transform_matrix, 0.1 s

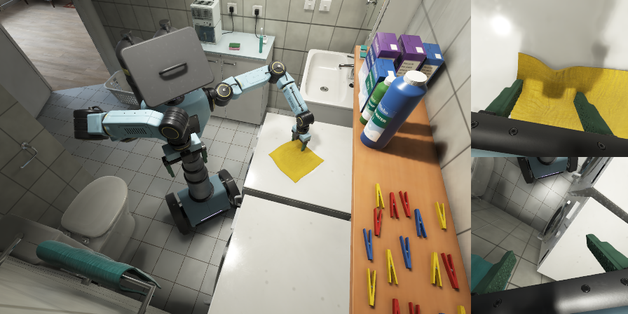R 415 -75 1305, 0 0 -100, 0 100 0, 110. L 275 591 873, 0 1 -100, 100 0 0, 80. Camera 901 -129 1975, -53 26 -81, 47 88 -3
right matrix: -1.000 0.001 0.000 0.415 0.001 1.000 0.001 -0.075 0.000 0.001 -1.000 1.305; gripper: 0.110
left matrix: -0.004 1.000 0.001 0.275 1.000 0.004 0.010 0.591 0.010 0.001 -1.000 0.873; gripper: 0.080

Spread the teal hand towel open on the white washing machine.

right matrix: -1.000 0.001 0.000 0.415 0.001 1.000 0.001 -0.076 0.000 0.001 -1.000 1.305
left matrix: -0.004 1.000 0.000 0.262 1.000 0.004 0.011 0.596 0.011 0.000 -1.000 0.873
